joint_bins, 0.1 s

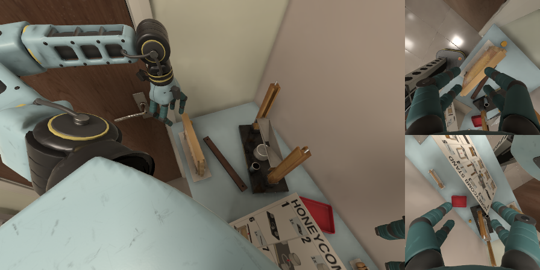R joints 109 56 -64 134 129 -110 -27, 262 -169 1290, 0 0 -100, -44 90 0, 68, tips 18 -42 131, 19 42 131, -19 42 131, -19 -43 131. L joints 55 105 -52 140 -81 86 46, 298 341 1127, 0 0 -100, 99 14 0, 40, tips 19 28 131, 19 -28 131, -19 -28 131, -19 28 131. Torso joints 832. Base. Camera 106 47 1519, 42 35 -84, 65 -76 0

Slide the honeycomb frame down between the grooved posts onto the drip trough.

128 128 128 128 128 128 128 157 128 128 128 128 128 128 128 128 128 128 128 128 127 126 128 127 127 128 123 91 128 128 128 128 128 128 128 128 128 128 128 128 128 128 128 128
